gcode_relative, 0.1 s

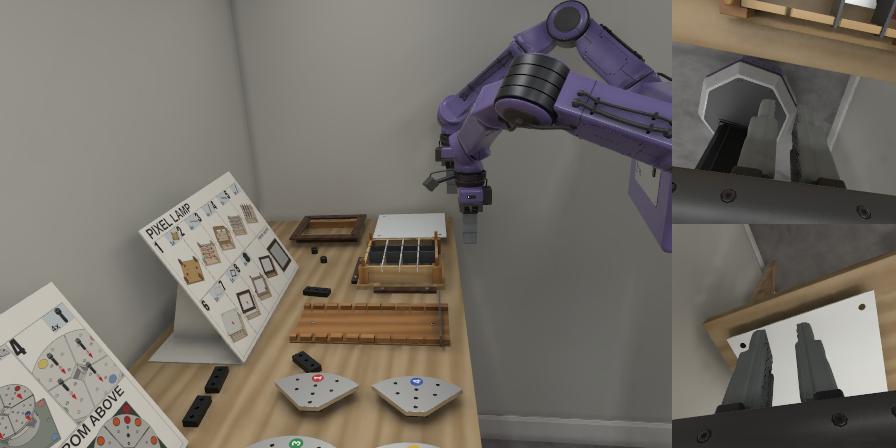R 530 -340 131, 0 0 -100, 0 100 0, 23. L 456 -47 101, 0 0 -100, 17 -99 0, 17. Base. Camera 348 1060 531, 34 -88 -33, -94 -33 -8

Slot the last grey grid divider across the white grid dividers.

T2 G91 G1 X0.9 Y10.6 Z0.4 A0.0 B0.0 C3.5 S16.9
